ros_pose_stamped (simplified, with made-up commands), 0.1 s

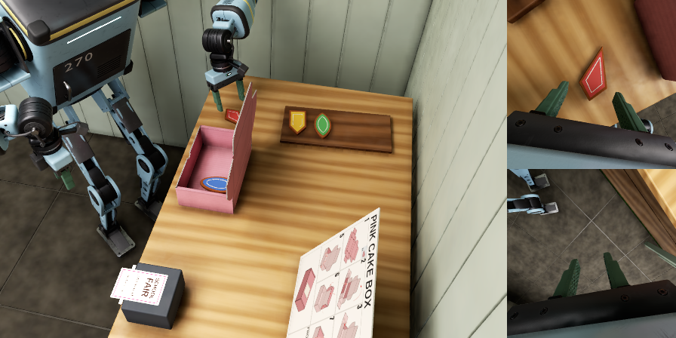R 405 -298 162, 0 0 -100, 100 0 0, 40. L 405 266 53, 25 -4 -97, -15 -99 0, 74. Base. Camera 1289 -510 1118, -46 45 -77, 71 71 -1
right_pose: {position: {x: 0.4051, y: -0.2983, z: 0.1619}, orientation: {x: 0.708, y: 0.706, z: 0.002, w: 0.001}}
right_gripper: {position: 0.0400}
left_pose: {position: {x: 0.4050, y: 0.2665, z: 0.0533}, orientation: {x: 0.989, y: -0.073, z: 0.127, w: 0.009}}
left_gripper: {position: 0.0737}
base: {forward: 0.0000, left: 0.0000, turn_left: 0.000}

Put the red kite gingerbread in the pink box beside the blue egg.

right_pose: {position: {x: 0.4053, y: -0.2983, z: 0.1618}, orientation: {x: 0.708, y: 0.706, z: 0.002, w: 0.001}}
left_pose: {position: {x: 0.4127, y: 0.2652, z: 0.0263}, orientation: {x: 0.989, y: -0.071, z: 0.128, w: 0.009}}
left_gripper: {position: 0.0707}
base: {forward: 0.0002, left: 0.0001, turn_left: 0.000}
